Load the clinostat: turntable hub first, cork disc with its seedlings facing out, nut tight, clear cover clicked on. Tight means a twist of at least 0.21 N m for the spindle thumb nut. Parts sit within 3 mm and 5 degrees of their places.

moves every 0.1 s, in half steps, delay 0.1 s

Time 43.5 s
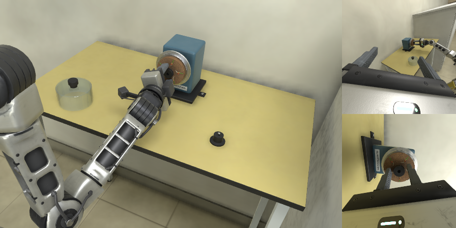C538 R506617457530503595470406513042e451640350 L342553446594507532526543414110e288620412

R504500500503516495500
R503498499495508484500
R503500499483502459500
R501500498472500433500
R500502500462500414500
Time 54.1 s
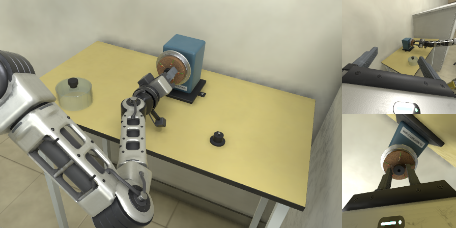C538 R507617457540500592448582523038e490611335 L342553446594507532526543414110e288620412

R500500500457500405500e556424518
R500500500459500406500
R500500500460500404500e545426531
R500500500458500403500
R500500500457502405500
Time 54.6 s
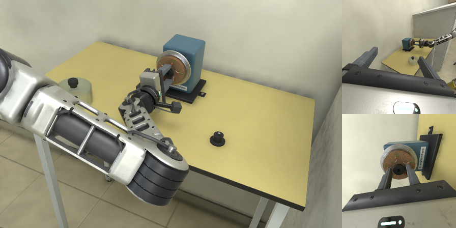C538 R507617457539500592525596490038e501595340 L342553446594507532526543414110e288620412

R500500500459502406500
R500500500459500406500e516458525
R502500501458500403500e506484510
R502500501459500406500e500500500
R500498500464500418500e501498503
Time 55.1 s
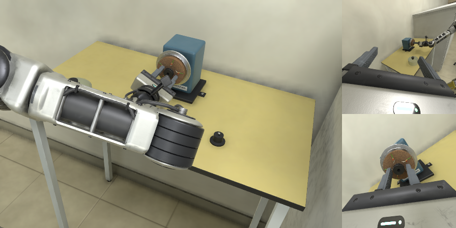C538 R507617457540500592587533463038e507583347 L342553446594507532526543414110e288620412

R500500500471500435500e500500500
R500500500484500462500
hold
R500500500499500497500
hold
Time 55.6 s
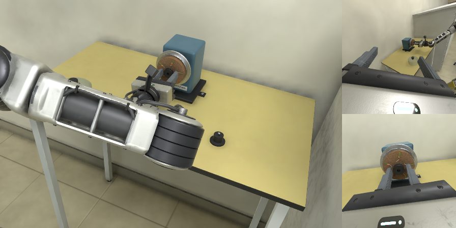C538 R507617457540500592591490461038e507583347 L342553446594507532526543414110e288620412

hold
R500500500499500502462
hold
hold
R500500500
R500500500503500504500
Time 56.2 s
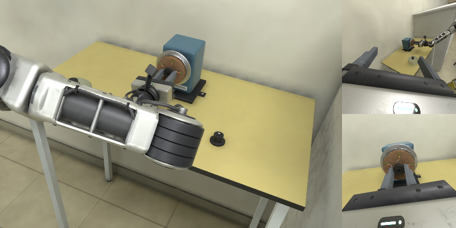C538 R507617457540500592591490461028e507583347 L342553446594507532526543414110e288620412

R500500500512500524500
R500500500522500552500
R500500500533500574500
R501500498539500589500
R501500498542500597500
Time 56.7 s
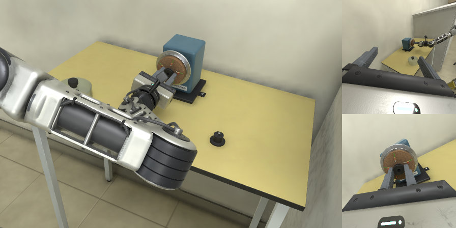C538 R507617457540500592586535463028e504589343 L342553446594507532526543414110e288620412

R501500498543502598500e457572470
R500500500542502597500
R500500500542500597500
R501500498543500595500
R501500498543500595500
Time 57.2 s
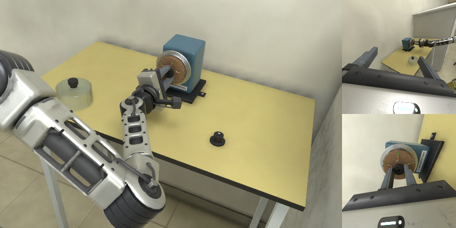C538 R507617457539500592521597491028e492609336 L342553446594507532526543414110e288620412

R501500498542500597500
R500500500542500597500
R500500500542502597500
R501502498542500597500
R501502498543500595500e460532508
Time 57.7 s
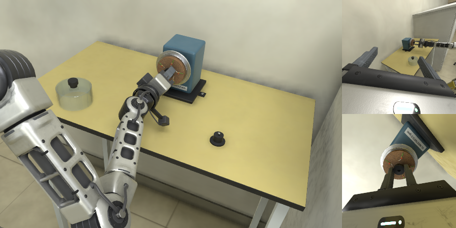C538 R507617457539500592431566530028e475626336 L342553446594507532526543414110e288620412

R500502500541502594500
R500502500541500594500
R500502500542500597500
R500502500542500597500
R500502500542500597500
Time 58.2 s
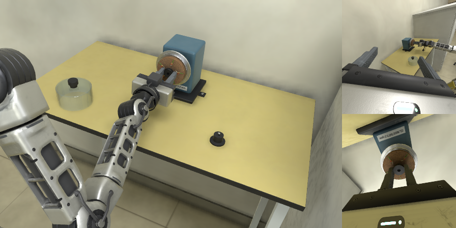C538 R507617458540500592409484539028e468632339 L342553446594507532526543414110e288620412

R500502500541500594500
R500502500541500594500
R500502500540500596500
R500502500542500597500
R500502500543500595500
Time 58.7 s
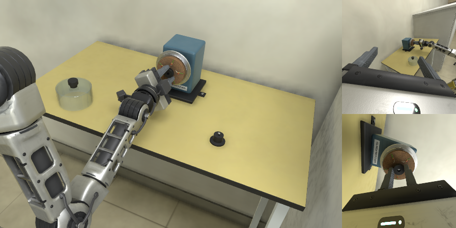C538 R507617458540500592461409517028e457638344 L342553446594507532526543414110e288620412

R500500500541500594500
R500500500541500594500e447516540
R500500500543500595500
R500500500542500597500
R500500500543500595500e445508552
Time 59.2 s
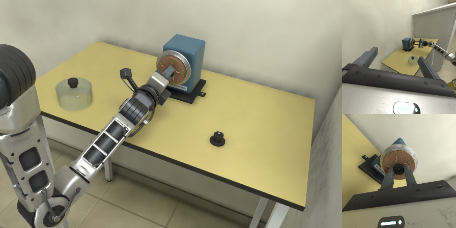C538 R507617458539500592555420477028e439643358 L342553446594507532526543414110e288620412

R500500500541500594500e465502536
R500500500541500594500e486500513
R500500500542500597500e496500503
R500500500541500594500e501500498
R500500500536500582500e501500498
